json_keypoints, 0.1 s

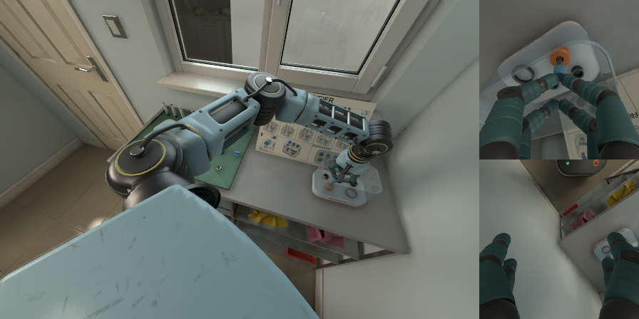R 431 -199 347, 0 0 -100, 0 100 0, 112, tips 19 -66 131, 19 66 131, -19 66 131, -19 -66 131. L 589 100 115, 20 2 -98, -11 99 0, 2, tips 18 9 130, 19 -9 130, -19 -6 129, -19 7 129. Base. Head 54 52. Camera 98 60 617, 36 50 -79, 81 -59 0
{"right": {"points": [431.0, -199.1, 467.3, 430.9, -264.8, 347.2, 431.2, -133.1, 347.4], "thumb": [18.6, -65.9, 131.2], "index": [18.6, 65.7, 131.2], "middle": [-18.6, 65.7, 131.2], "ring": [-18.6, -65.7, 131.2]}, "left": {"points": [564.4, 97.6, 232.4, 587.4, 111.1, 114.9, 589.8, 89.3, 114.9], "thumb": [18.4, 9.4, 129.9], "index": [18.6, -8.7, 130.0], "middle": [-18.6, -6.3, 129.4], "ring": [-18.6, 6.6, 129.4]}, "base": [0.0, 0.0, 0.000], "head": [0.941, 0.907]}

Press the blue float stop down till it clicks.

{"right": {"points": [431.5, -198.9, 467.2, 431.3, -264.5, 347.1, 431.6, -132.8, 347.3]}, "left": {"points": [564.1, 98.1, 241.6, 586.6, 117.3, 124.1, 590.2, 84.4, 124.1], "thumb": [18.4, 19.4, 130.9], "index": [18.6, -16.7, 130.0], "middle": [-18.6, -17.3, 130.4], "ring": [-18.6, 17.6, 130.4]}, "base": [0.1, -0.1, 0.000]}
